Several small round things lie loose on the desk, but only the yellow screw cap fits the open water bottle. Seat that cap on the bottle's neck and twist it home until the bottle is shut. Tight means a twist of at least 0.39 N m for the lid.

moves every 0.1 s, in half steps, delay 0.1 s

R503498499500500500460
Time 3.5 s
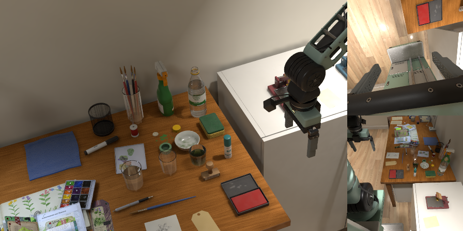C543 R560780519500600500467500595110e627680553

R494504510500502500460
R479514527500508500460
R460526550499514502500
R447536568501518503460
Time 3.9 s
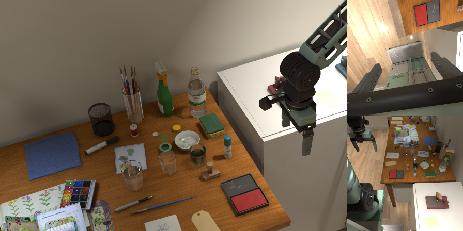C543 R556783525500600499472500596074e623680553

R437544581501522503475
R433544583501522503500
R432544585500522504500
R433546588500522504500
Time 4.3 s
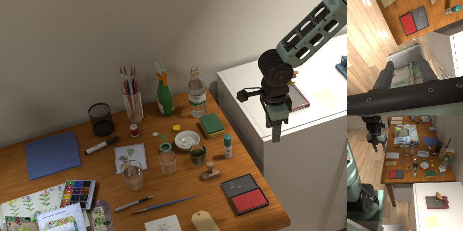C543 R543791540498600500486500599049e614682553

R433546588501522503500
R435544584501522503500
R432544585501524505500
R432544585501524505500
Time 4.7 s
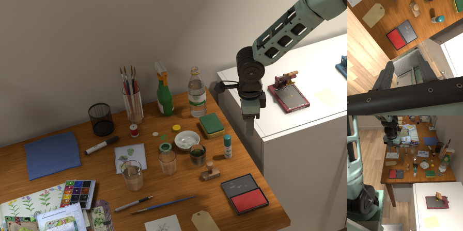C543 R526802560496600500505500600049e594688556

R433544583501522503500
R434544586501522503500
R433544588502522504500
R433544588502522504500
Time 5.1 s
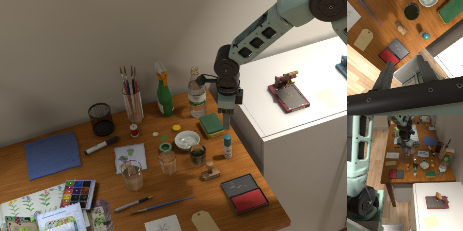C543 R511812579495600501521500598049e578698562

R433544583501524505500
R432544585500524504500
R433544583501522503500
R435544584502522504500
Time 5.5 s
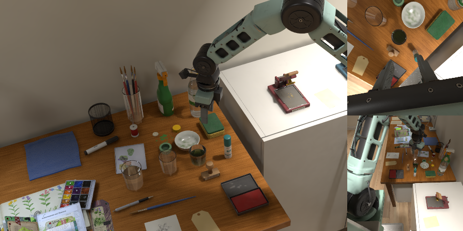C543 R497822597493600503537500593049e564712570

R436548583502522504500
R438552582502520504500
R442564577501516503500
R449574572501514503500
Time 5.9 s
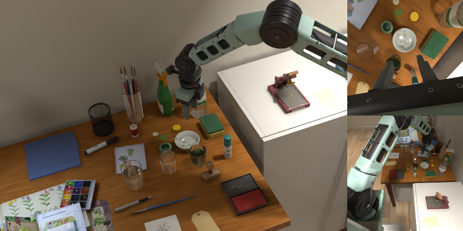C543 R483834614493600505550500587049e553731579

R458586566501510503500
R466590556
R474588547501502503500
R480578537
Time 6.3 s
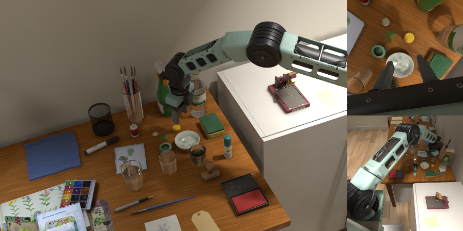C543 R475853627492600505554500584049e546755588

R486560527
R491542518
R495522509
R498508503
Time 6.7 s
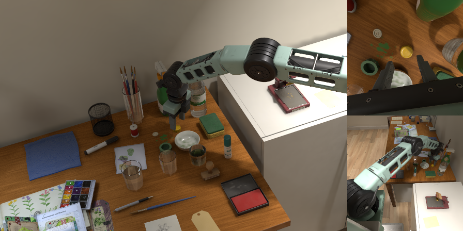C543 R472863631492600505554500584049e546768592

hold
hold
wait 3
R504494498
hold
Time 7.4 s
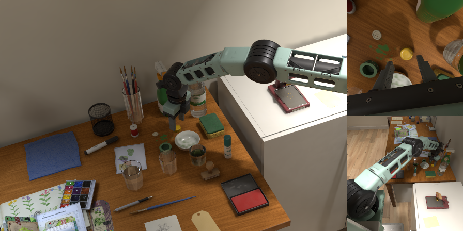C543 R472864631491600505554500584049e546768592

hold
hold
R499508506502500501500
R495520511
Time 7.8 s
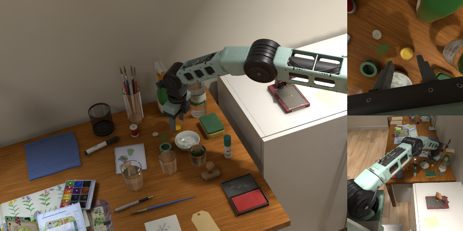C543 R472864632491599506554500584049e546769592

R495530511
R495530509
R498526503
R502518501500500500460
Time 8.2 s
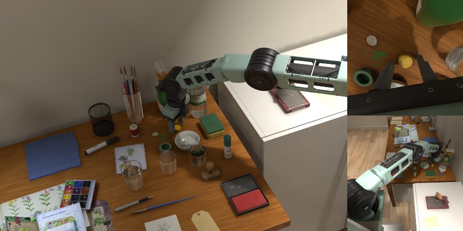C543 R471871634491599506554500584049e546779594

R503510499500500500460
R503504499500500500460
hold
R501498498501500503460
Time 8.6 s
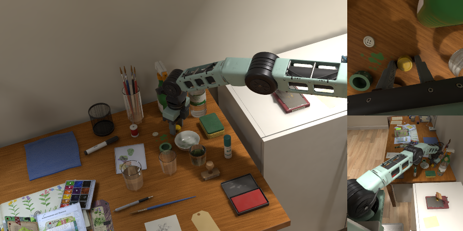C543 R471872634491599506554500584030e547782594

hold
R501498498500500500500
hold
R503498499
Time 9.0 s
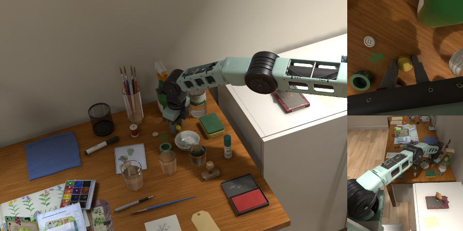C543 R471872634491599506554500584030e547781594

hold
hold
R504476500500492500500
R507452500500482500500
R508418498502470501500
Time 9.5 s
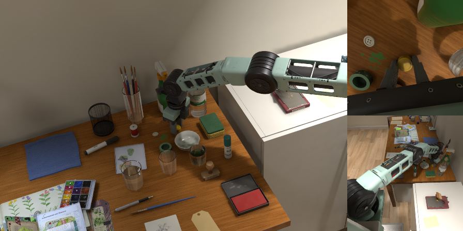C543 R471870634491599505551500586030e546775595

R511400497500462500500
R511386497500458500500
R513386498500456500500
R512384496500456500500
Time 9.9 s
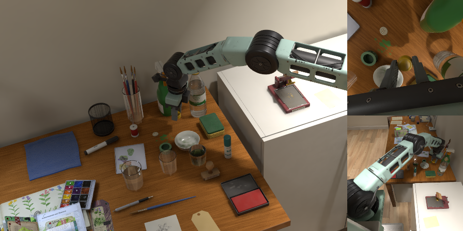C543 R473849634489599503526500597030e549754595

R514382497498454499500
R514384499498448499500
R519388507500440500500
R524402515500426500500
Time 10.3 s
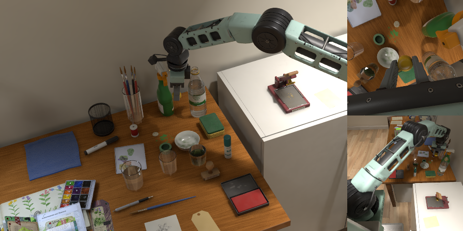C543 R475825634489599499489500599030e555739597

R531418526500414500500
R533444534500406500500
R535466538500406500500
R537482543500404500500
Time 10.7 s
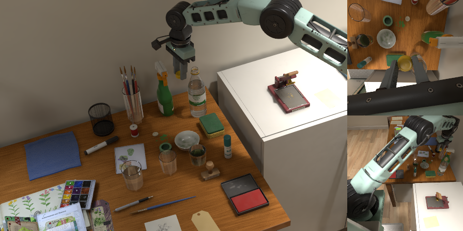C543 R481811640492599493432500574030e560737605

R537488543500406500500
R535494542500406500500
R533500541500410500500
R531510538500422500500
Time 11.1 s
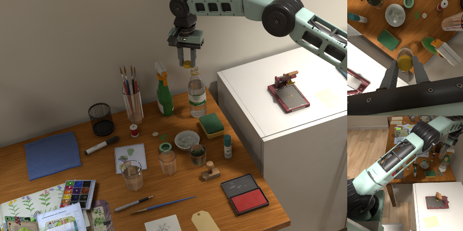C543 R487809648497599489403500522030e562742610

R525520532500438500500
R516526517500462500500
R509528505500484500500
R503516499502496501500
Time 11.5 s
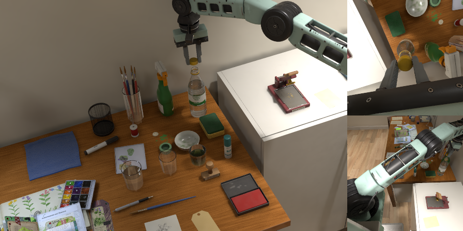C543 R492814655503599489403500477030e562750614

hold
hold
hold
R503504499
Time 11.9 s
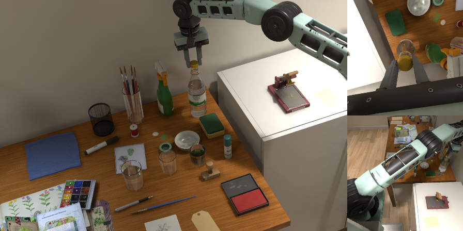C543 R492815655502599490403500476030e562749614

R504512498
R504514498
R502510497
R501508498
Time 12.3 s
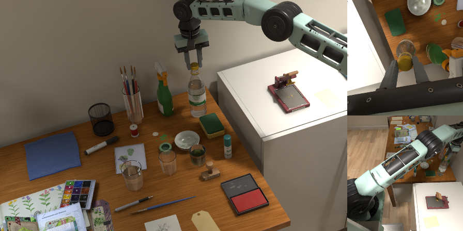C543 R492818655502599490403500476030e562750615

R503510499
R503510499
R503510499
R503506499
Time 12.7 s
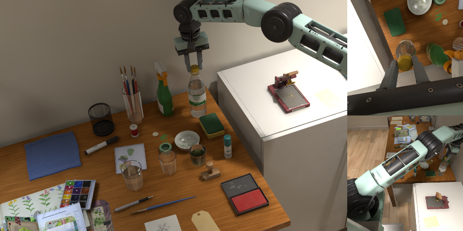C543 R492821655502599490403500476030e562751615

hold
hold
R501504498500522500500
R502506497500548500500
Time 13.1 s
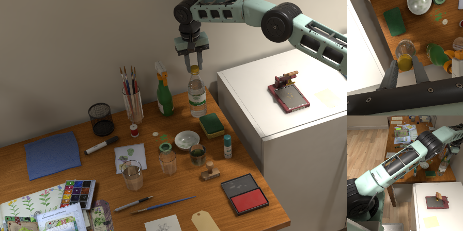C543 R492821655502599490403500477030e562750615

R502506497500576500500
R501506498500598500500
R501506498500608500500
R503506499500612500500
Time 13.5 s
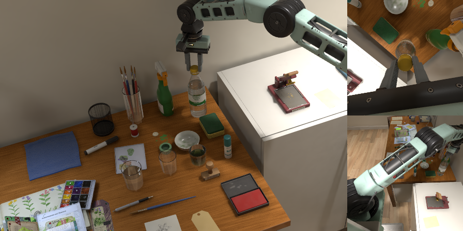C543 R492821655495599491410500544030e564743614

R503506499500612500500
R501506498500612500500
R501506498500610500500
R503506499500610500500
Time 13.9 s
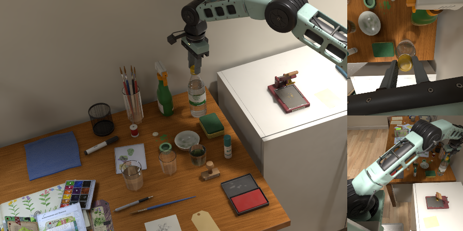C543 R492821655490599496460500592030e564738611

R503506499500610500500
R503506499500612500500
R503506499500612500500
R503506499502612501500
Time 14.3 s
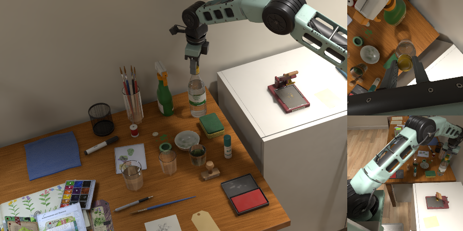C543 R492821655491599505546500589030e560734602

R504506498502612501500
R503506499500610500500
R503506499500612500500
R504506498500614500500
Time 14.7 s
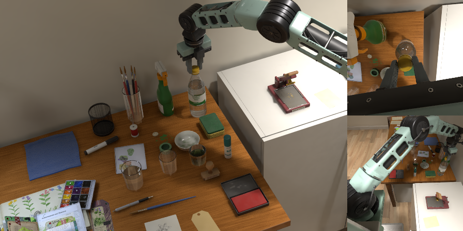C543 R492821655497599510596500528030e555737596

R504506498502612501500
R504506498500610500500
R504508498500600500500
R504508498500592500500
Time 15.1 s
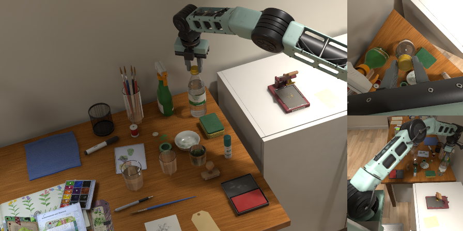C543 R492821655505599509588500452030e552744594

R504510498500580500500
R504512498500572500500
R504516498500560500500
R504522498501552498500
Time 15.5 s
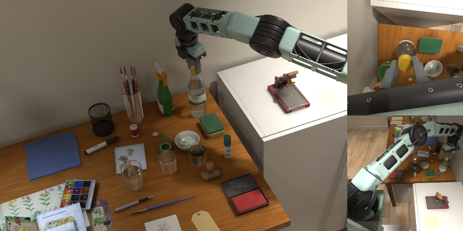C543 R492821655509599506553500415030e551750596

R502526497500546500500
R504530498500542500500
R504534498500538500500
R504536498500534500500
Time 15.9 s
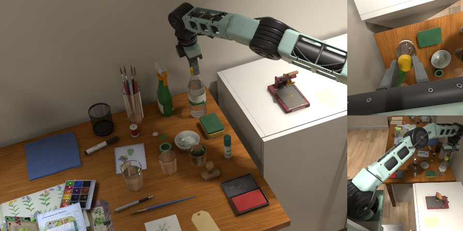C543 R492821655510599503527500404030e551753598

R504536498498532499500
R505536499498530499500
R505536499498522499500
R507536497
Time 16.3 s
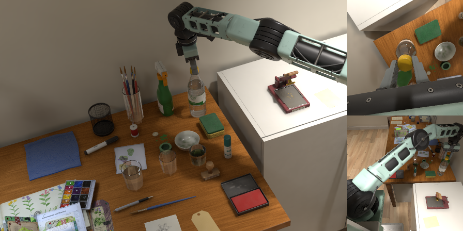C543 R492821655510600502509501400030e551755599

hold
hold
hold
R505538496499506497500
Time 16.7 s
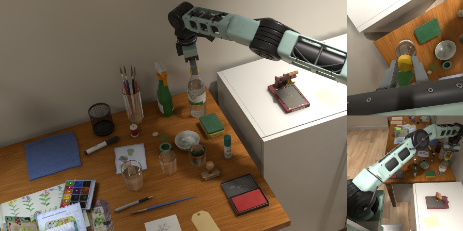C543 R492821655510600501508501400030e551755599

R505538496499508497500
R505540496498512499500
R507540497498514499500
R507540497498514499500
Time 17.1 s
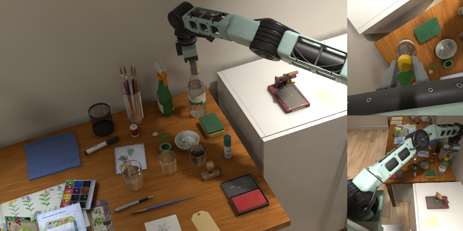C543 R492821655510599501503501400030e551755600

hold
hold
R504522498
R504506498498502499520
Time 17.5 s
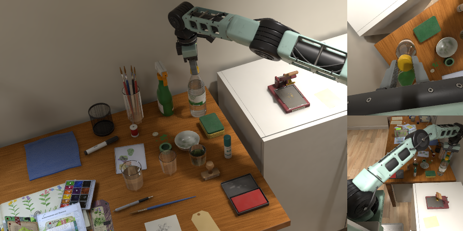C543 R492821655510599501500501400030e551755600

R504500498
R502498497
R502496497
hold
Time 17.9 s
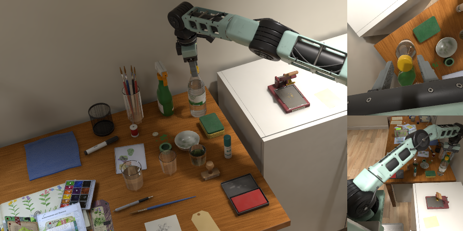C543 R492822655511599500499500400050e551755600

R503490499
R503486499
R504470498
R505452496
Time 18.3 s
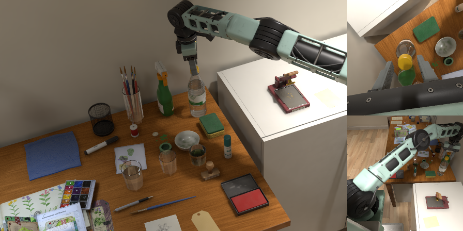C543 R492819655511599500499500400050e551754600

R513436489
R523428481
R526436476e501438461
R525454482
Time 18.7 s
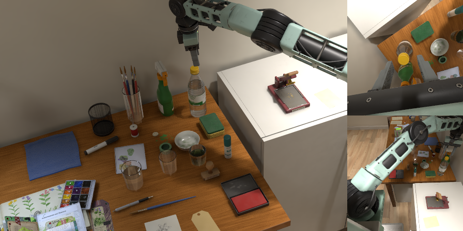C543 R496805652510599500499500400050e553742594

R516478489
hold
R503498499
hold
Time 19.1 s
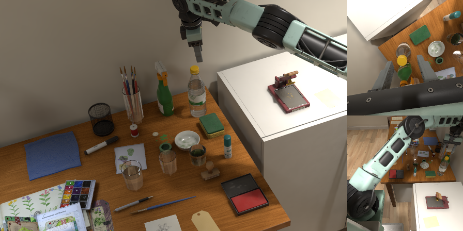C543 R498803651510599500499500400050e553738591

hold
hold
hold
hold
